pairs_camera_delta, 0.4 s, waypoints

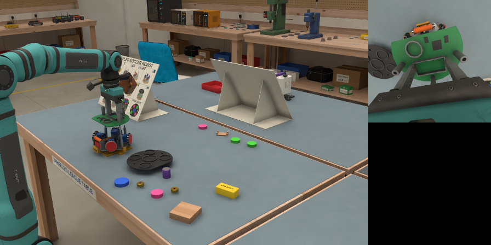R -286 -32 1652, 4 94 35, -62 -25 74, 75. Base. Camera 670, -4 -94 -34

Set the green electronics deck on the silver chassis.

position x=+1 y=+12 z=+4 rotation rx=+0.0 ry=+0.0 rz=+0.1 grip=-10
